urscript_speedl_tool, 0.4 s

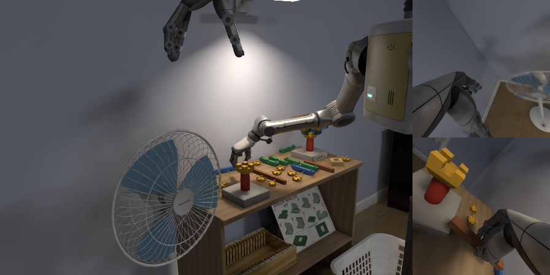R 141 540 1467, -6 98 21, -97 -1 -25, 13, tips 16 37 134, 25 65 135, 6 65 135, -11 46 60. L 1 -2 625, 0 100 0, 100 0 -2, 104, tips 9 10 133, 25 -112 135, 6 -113 135, -11 -113 131. Base. Camera 629, -1 26 97, 100 5 0

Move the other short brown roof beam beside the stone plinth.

speedl(in_tool([0.035, -0.057, 0.089, -0.13, 0.02, -0.63]), a=5) # right
rq_move(254) # right
set_thumb([-0.003, 0.000, 0.002]) # right
set_index([0.000, 0.000, 0.000]) # right
set_middle([0.000, 0.000, 0.000]) # right
set_ring([0.000, 0.000, 0.000]) # right
speedl(in_tool([0.001, 0.000, 0.000, 0.00, 0.00, 0.00]), a=5) # left
rq_move(0) # left
set_thumb([0.000, 0.000, 0.000]) # left
set_index([0.000, 0.000, 0.000]) # left
set_middle([0.000, 0.000, 0.000]) # left
set_ring([0.000, 0.000, 0.000]) # left
set_base([0.000, 0.000, 0.000])
